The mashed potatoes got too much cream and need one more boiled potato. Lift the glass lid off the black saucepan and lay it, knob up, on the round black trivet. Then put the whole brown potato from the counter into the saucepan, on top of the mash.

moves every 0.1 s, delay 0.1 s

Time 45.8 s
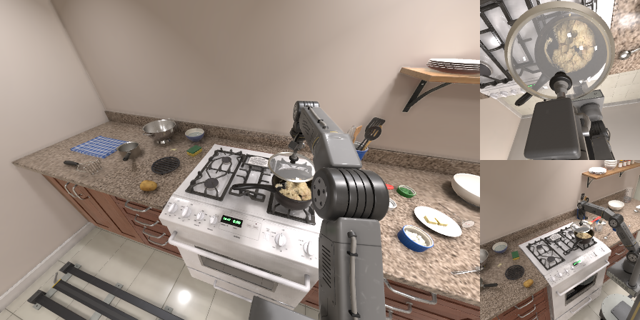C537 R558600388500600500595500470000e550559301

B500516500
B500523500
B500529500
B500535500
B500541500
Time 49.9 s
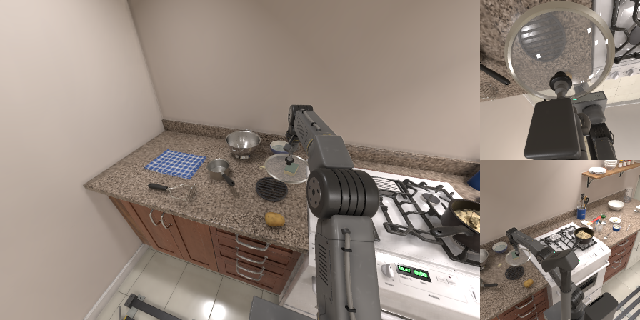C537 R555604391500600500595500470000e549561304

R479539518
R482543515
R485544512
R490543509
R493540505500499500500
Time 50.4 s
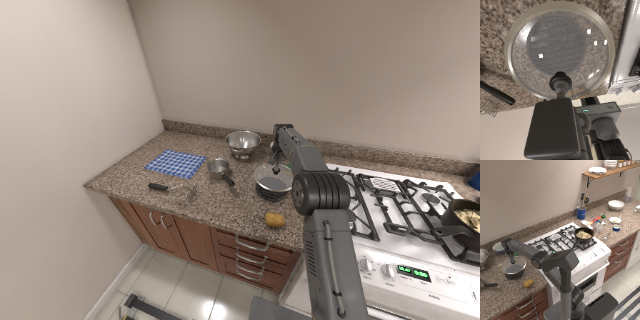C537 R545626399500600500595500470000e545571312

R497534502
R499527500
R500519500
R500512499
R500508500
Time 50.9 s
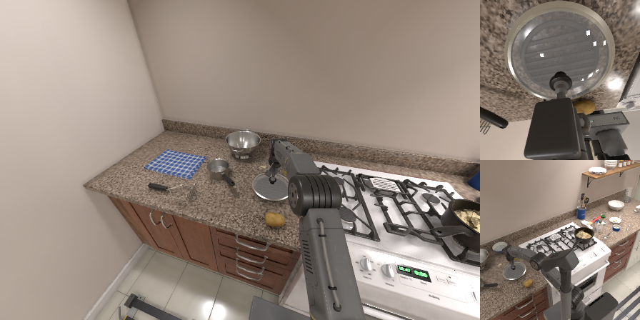C537 R543644401500600500596500471000e544576316

R500506500
R500504500
R500502499
hold
hold
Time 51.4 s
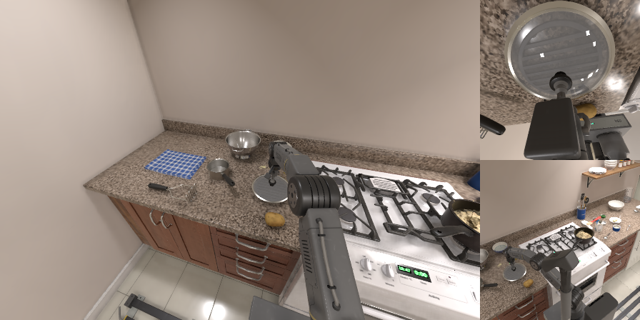C537 R543648401500600500596500471000e544577316

R500498500
hold
R500499500
R500501500
R500503500
R500504500
R500504500
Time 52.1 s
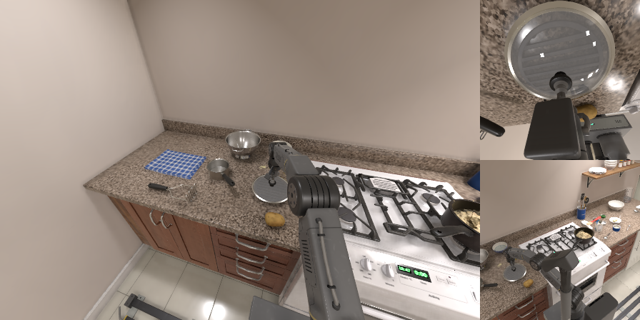C537 R543649401500600500596500471000e544577316

R500505499
R500499500
hold
hold
hold
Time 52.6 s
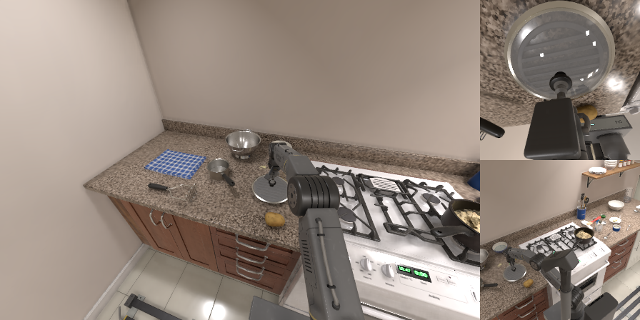C537 R543649401500600500596500471000e544577316

hold
hold
R500500499500500500530
hold
hold
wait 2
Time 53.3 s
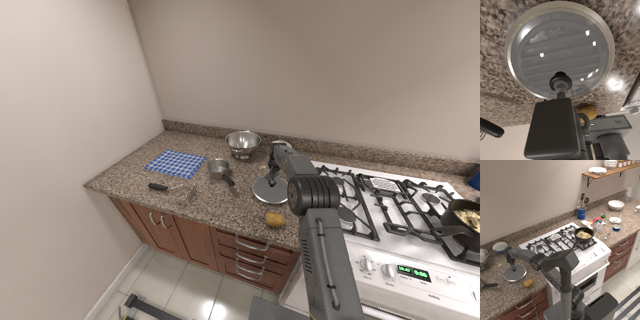C537 R543649401500600500596500471040e544577316

hold
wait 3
R500495500
R500488499
R499481489
R498478476
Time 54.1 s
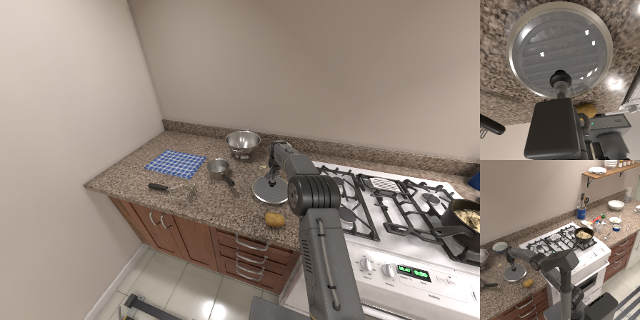C537 R543647401500600500596500471040e544576316

R497482462
R496490452
R495496447
R495499446
R495502447
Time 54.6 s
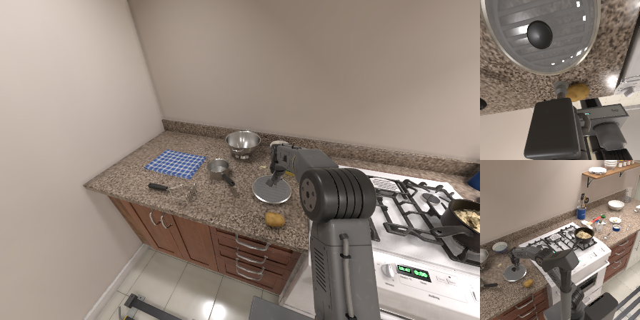C537 R541639379500600500596500471040e544556299

R495504448
R496508455
R497513465
R498515479
R499512490
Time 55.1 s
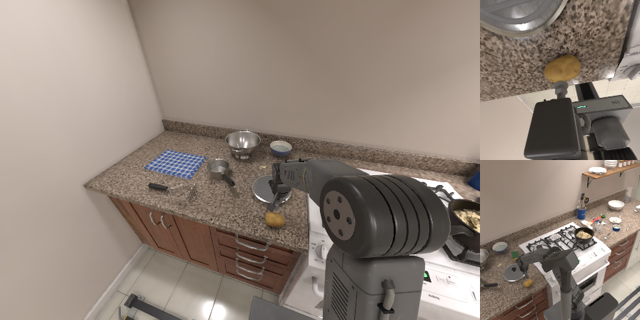C537 R539643354500600500596500471040e543545281

R500508497
hold
hold
hold
R500501500500500500460
R500503501
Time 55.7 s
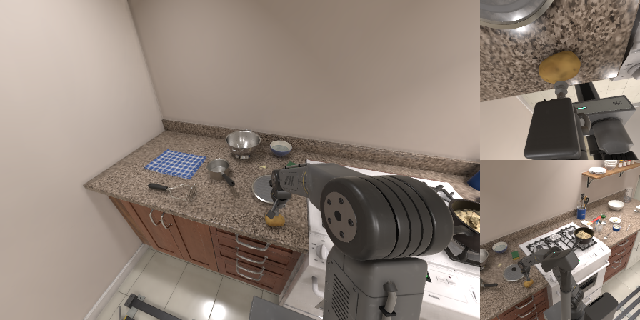C537 R538646351500600500596500471040e543545281

R500504501
R500505501
R500505501
R500505501
R500505501
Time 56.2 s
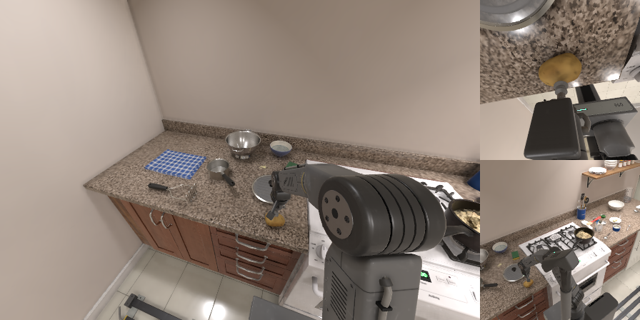C537 R538649352500600500596500471000e543546283

R499505500
R499505501
R500505501
R501505500
R500505500
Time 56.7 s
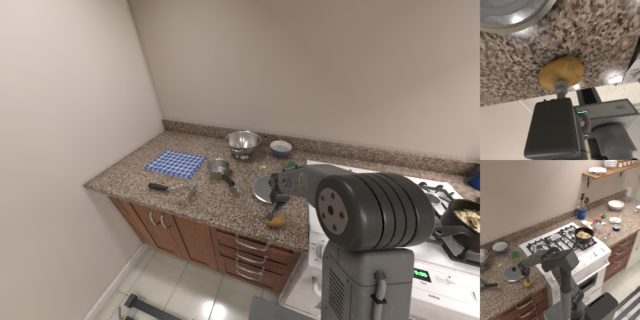C537 R538651352500600500596500471000e543547284

R500505500
R500505500
R500506499
R500506500
R500500500
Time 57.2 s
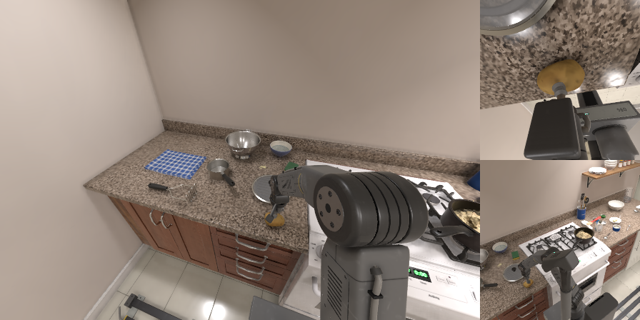C537 R538654352500600500596500471000e543548286

hold
hold
hold
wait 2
R500495500
R500488500
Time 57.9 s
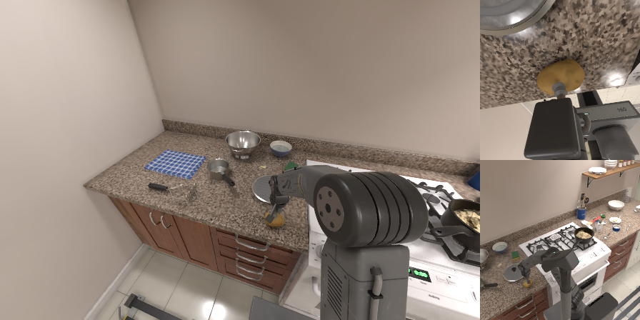C537 R538654352500600500596500471000e543548286

R500478500
R500469500
R501460500
R502452500
R504449500
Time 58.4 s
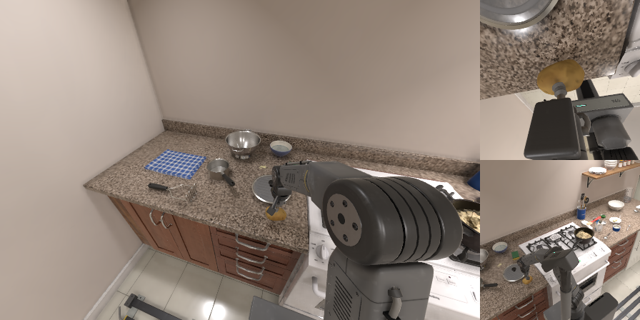C537 R538640352500600500596500471000e544544278

R508448500
R515450501
R522452502
R531458502
R538465502
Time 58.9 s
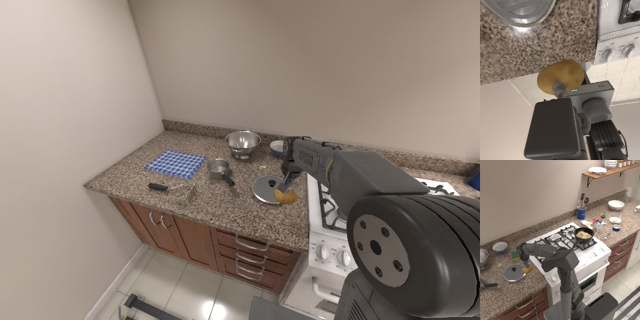C537 R545612352500600500596500471000e545540268

R545475503
R549484503
R552492503
R552497503
R548499504
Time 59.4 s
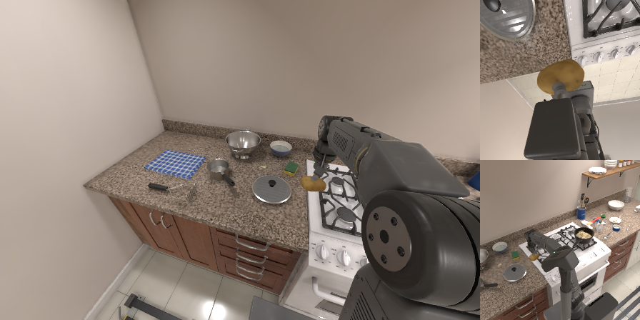C537 R570599354500600500596500471000e550541269

R542500503
R530500501
R519500501
R508500501
R502500500
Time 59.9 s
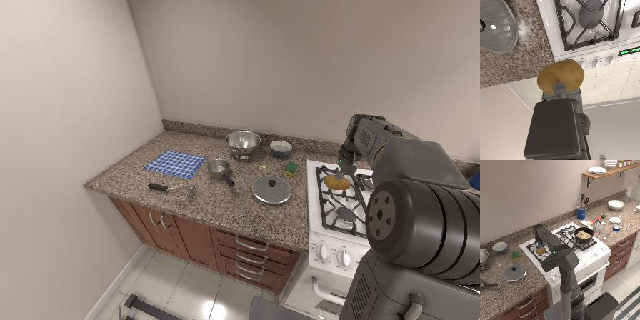C537 R590599355500600500596500471000e555543275

hold
hold
hold
B500495500
B500485500
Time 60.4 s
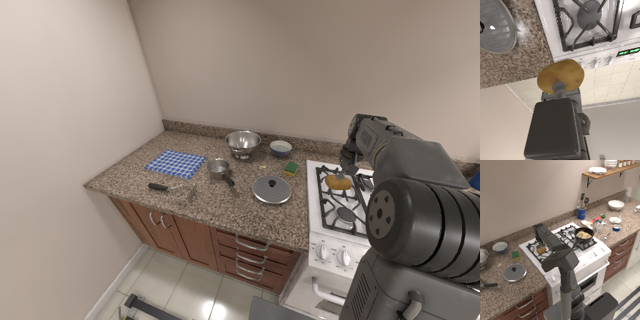C537 R590599355500600500596500471000e555543275

B500474500
B500465500
B501457499
B501449499
B500443500
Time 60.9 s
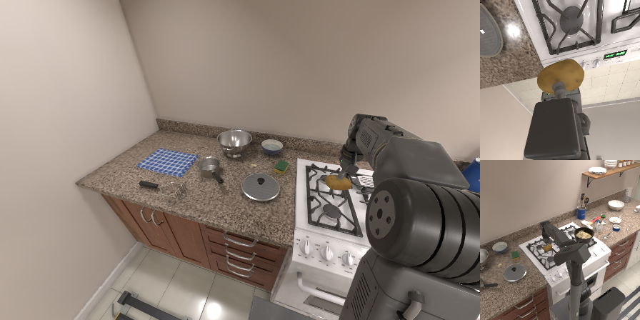C537 R590599355500600500596500471000e553543276

B500438500
B501435499
B501434499
B501434500
B501436500
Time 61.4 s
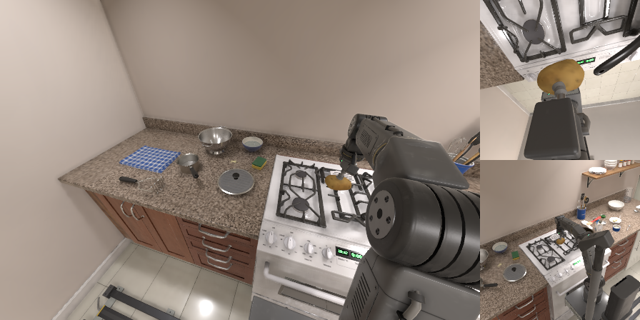C537 R590599355500600500596500471000e551543276

B500439499
B500445499
B501451500
B501458500
B500467500
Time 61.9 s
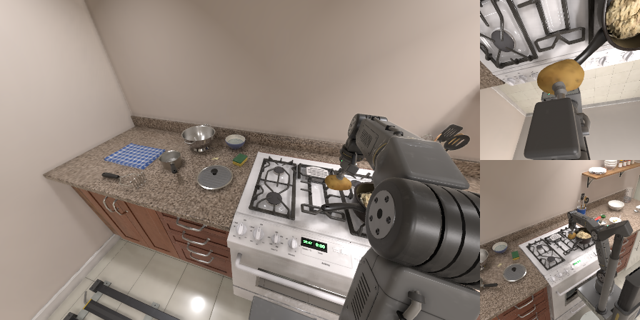C537 R590599355500600500596500471000e553543276

B500477500
B501487500
R499500501
hold
hold
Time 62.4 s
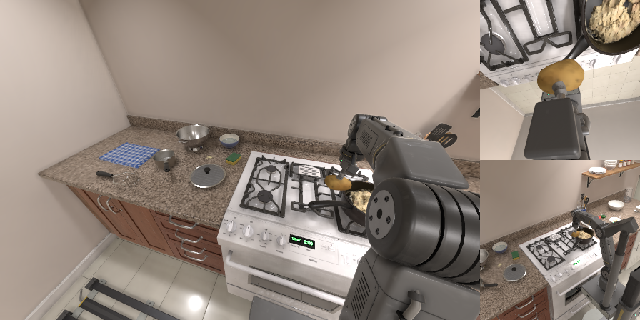C537 R590600355500600500596500471000e555543275

hold
hold
hold
R506500500
R515500501
R527500502
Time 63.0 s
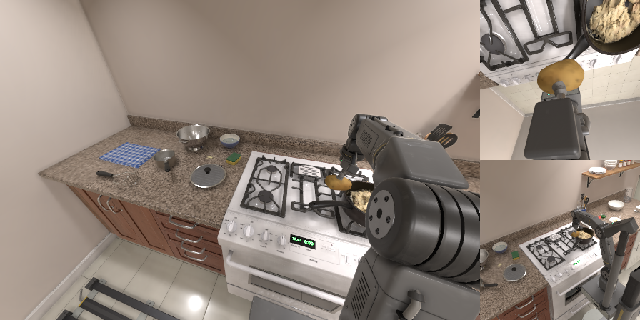C537 R591599355500600500596500471000e555544276

R537501503
R546503503
R551506503
R551511504
R549517504
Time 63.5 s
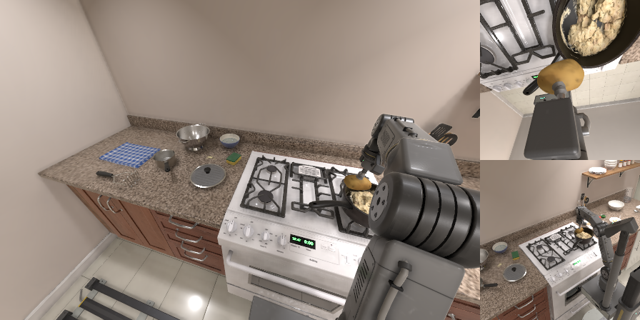C537 R613601357500600500596500471000e564549284

R546525503
R540532503
R528537502
R517540501
R507535500
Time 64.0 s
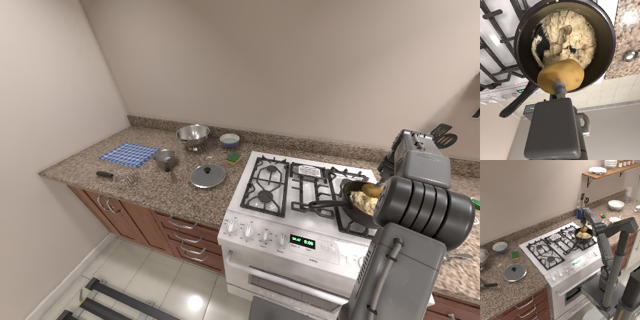C537 R635616358500600500596500471000e577561293

R502529500
R500520500
R500512500
R500506500
hold
